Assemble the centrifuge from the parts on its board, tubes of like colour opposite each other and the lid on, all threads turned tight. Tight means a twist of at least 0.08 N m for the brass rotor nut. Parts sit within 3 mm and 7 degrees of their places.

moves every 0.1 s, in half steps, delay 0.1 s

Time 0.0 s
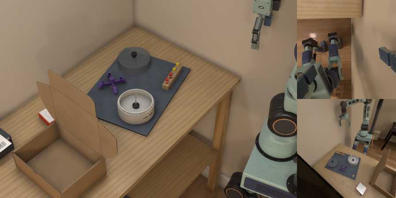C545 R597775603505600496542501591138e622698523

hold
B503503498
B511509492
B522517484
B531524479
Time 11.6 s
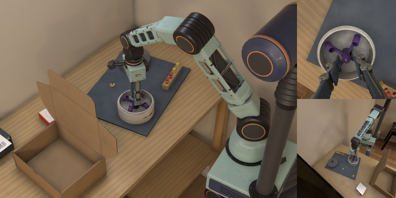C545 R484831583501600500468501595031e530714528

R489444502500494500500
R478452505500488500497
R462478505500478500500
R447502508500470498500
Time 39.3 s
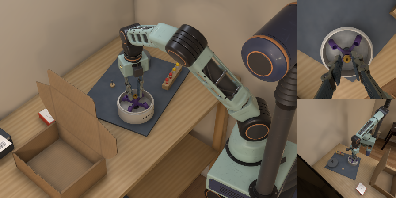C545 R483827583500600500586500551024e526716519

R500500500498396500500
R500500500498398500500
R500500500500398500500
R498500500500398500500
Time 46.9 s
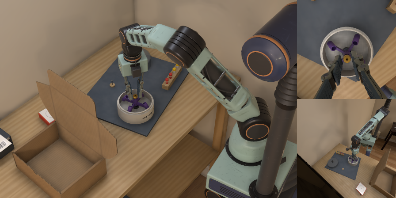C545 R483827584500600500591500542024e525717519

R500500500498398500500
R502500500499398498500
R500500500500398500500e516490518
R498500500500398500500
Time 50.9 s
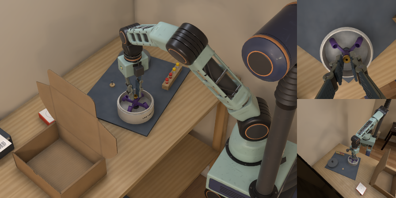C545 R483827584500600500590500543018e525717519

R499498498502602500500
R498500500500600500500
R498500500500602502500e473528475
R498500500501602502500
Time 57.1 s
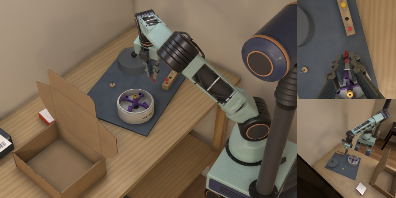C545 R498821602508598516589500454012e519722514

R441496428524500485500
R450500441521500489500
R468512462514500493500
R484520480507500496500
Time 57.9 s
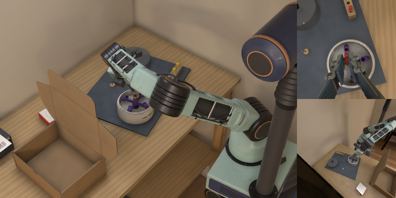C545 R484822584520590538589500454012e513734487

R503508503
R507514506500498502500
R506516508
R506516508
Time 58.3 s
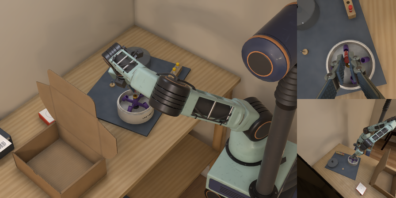C545 R484824585519591538589500454012e513734487

R505520512
R507524514500498500500
R507522514500496500500
R504516509
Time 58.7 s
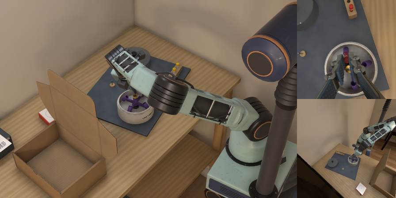C545 R486828588519591538589500455012e512735489

hold
hold
hold
R500500500500500500512
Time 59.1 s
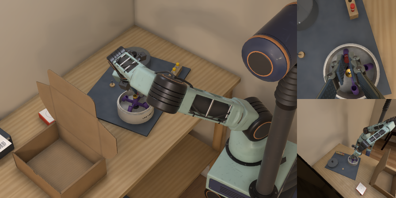C545 R486830589518591538590500456012e511735490

hold
hold
hold
hold
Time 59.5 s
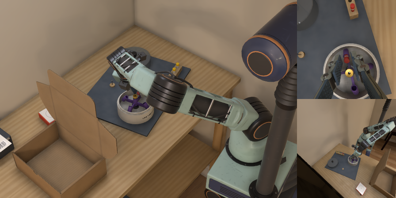C545 R486830589518591538590500456024e511735490

hold
R496478493
R496458489
R511454505
R530468530498500501500
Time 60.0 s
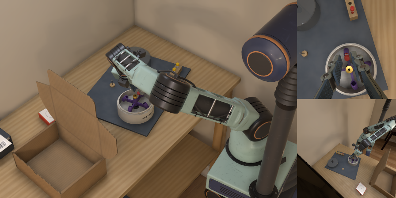C545 R486824587518591538590500456024e513733489

R551488555496500501500e504478542
R563506571494500501500e498482559
R570514576493500503500e501480572
R572516577493500503500
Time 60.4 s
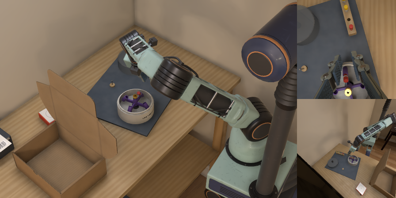C545 R498823600517592535590500456024e515728498

R566518569495500503500
R558526559495502503500
R538530538
R518530519
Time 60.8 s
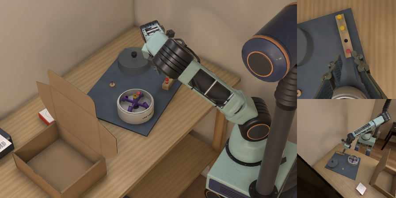C545 R511828615515594530590500455024e516725514

R503518505
R500506502
R500500500
hold
R499502498
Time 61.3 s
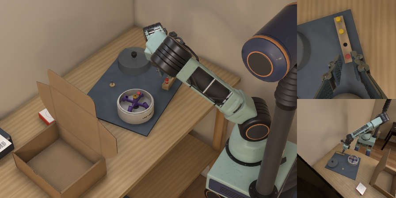C545 R512831616515594531590500456024e515726518

R499516496
R499530494
R501532496
R500528498
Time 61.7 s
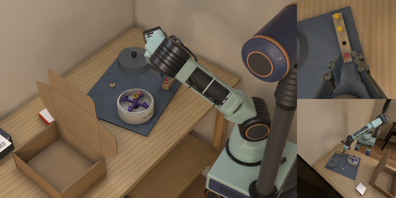C545 R512835615515594531590500456024e514727518

R500516500
hold
hold
R500500498500498500485
hold
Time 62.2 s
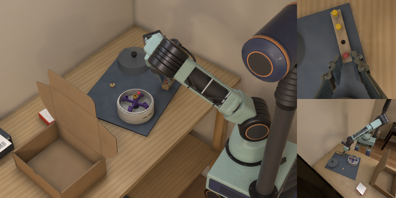C545 R512838615515594531590500456024e513728519

R500500500500500500500
hold
hold
hold
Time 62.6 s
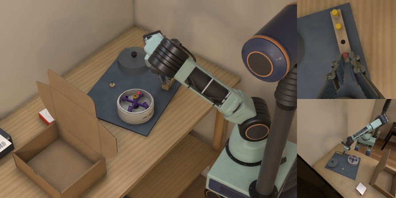C545 R512838615515594531590500456012e513728519

R500474500500500500497
R497448497498500501497
R484432482493500504505
R469432466484500506500e528470486
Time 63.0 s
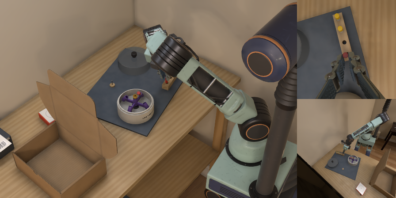C545 R512831614514594530590500456012e515726518

R453442448475500510500e528472496
R442460433468500515500e529474509
R434468425465500516500
R432472424465500516500
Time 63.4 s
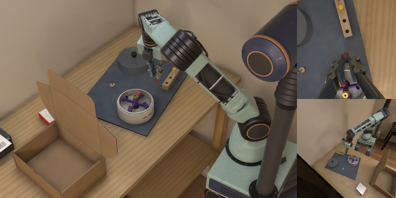C545 R501819602505599511590500456012e522719516

R432476424463500518500
R436484425463500518500
R445508436470502515500
R455534448474502512500
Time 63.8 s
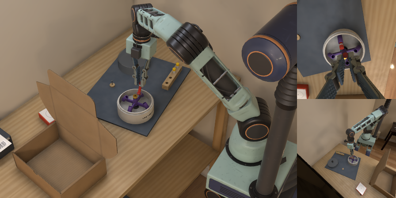C545 R487814586493599486590500457012e526716520

R474546471484500506500e476520515
R492540492
R500524498
hold
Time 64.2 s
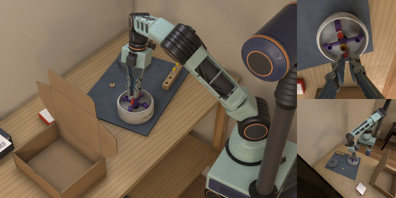C545 R482823580490597476590499456012e522720524

hold
hold
R499500498500500502500
R495504495499502504500
R496508493
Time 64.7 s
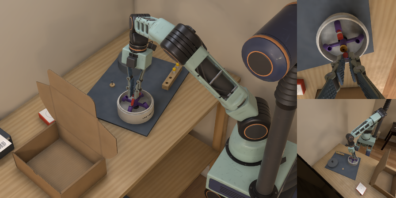C545 R482823580489597477590500456012e522720524

R496512493
R495518488
R494524484
R493522486
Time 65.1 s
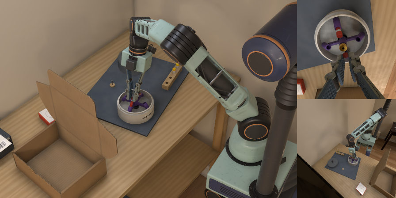C545 R481826578487596476589501455012e521720523

R494516490
R497508495
hold
hold
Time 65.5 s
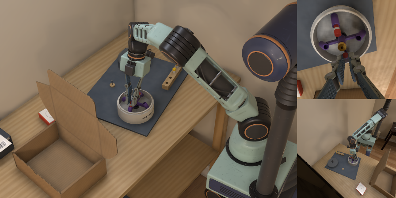C545 R480828576488596477589501455012e520721522

R499506498500500500512
hold
hold
hold
hold
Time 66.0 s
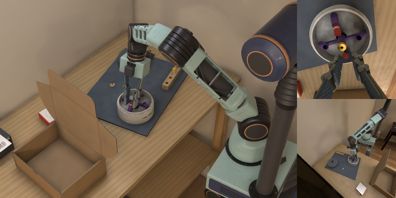C545 R480829576488596477589501455024e520721522

R500498500
hold
hold
hold
R503476505
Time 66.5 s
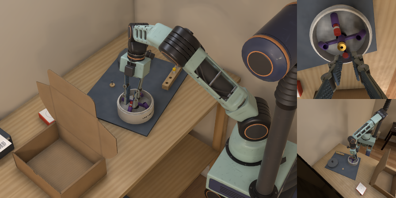C545 R480829576488596477589501455024e520721522

R507454512500498500500
R516452526500494500500
R529468544500488498500e505500522
R544488566502480499500e495512540
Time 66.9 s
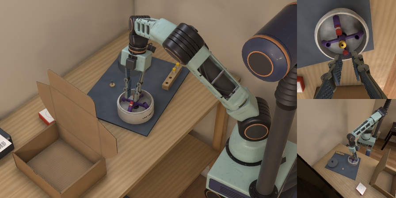C545 R482822579488597477590501457024e523718523

R555506581502476499500e491520555
R561512589502474499500e491522564
R561512589502474499500
R561512591504474499500
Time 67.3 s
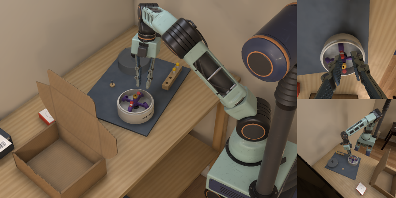C545 R493821595493597477596501473024e522722534

R561514589504474499500
R561514589504474499500
R563512591504474499500e505532565
R561512589504474499500e509534564
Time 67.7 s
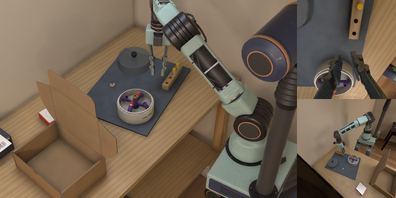C545 R506824615498598478600501493024e523727550

R560512586504474499500e516534563
R556514583504476501500
R548516573504478501500
R534522549504484501500
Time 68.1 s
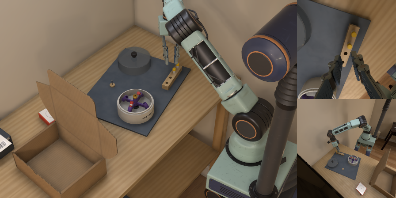C545 R519827635502598481599500513024e526735565

R517524525
R506516510502498499500
hold
hold
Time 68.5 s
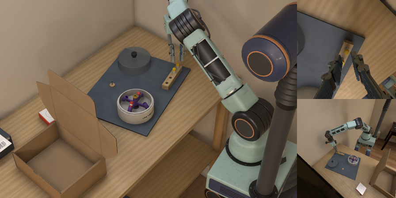C545 R524831642503598482598500520024e528740571

hold
R501516504
R503530507
R501532506
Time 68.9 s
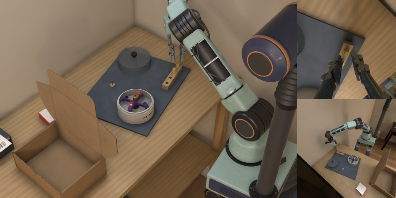C545 R524832642504598483598500520024e528740571

R500526502
R500516500
hold
hold
